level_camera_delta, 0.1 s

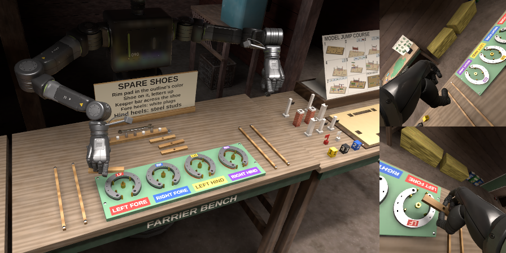R -242 824 825, 0 100 0, 14 0 -99, 6, tips 18 32 106, 18 61 108, 7 44 66, -10 42 58, -22 41 53. L 350 618 1110, 0 100 0, -7 0 100, 19, tips 17 -23 107, 17 -71 108, 6 -44 74, -10 -40 66, -22 -39 59. Base. Camera 920, 4 59 81, 100 -7 0

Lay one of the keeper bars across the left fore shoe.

R544520503500477500499t500500499i501497499m500500503r500499501l500499502 L500500500t500501501i500500500m500500500r500500499l500500500 B500500500
